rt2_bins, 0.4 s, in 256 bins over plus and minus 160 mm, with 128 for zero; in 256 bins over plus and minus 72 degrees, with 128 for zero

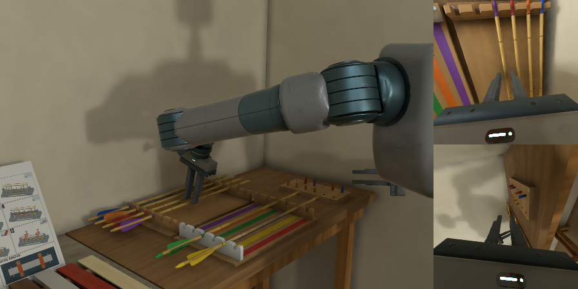R 617 -262 95, 74 66 -12, -32 18 -93, 24. L 758 321 46, 23 11 -97, 88 41 25, 26. Base. Camera -620 803 581, 90 -38 -23, -39 -92 0

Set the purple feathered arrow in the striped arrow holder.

0 128 128 128 128 128 128 208 130 129 120 128 128 128 254 128 128 128
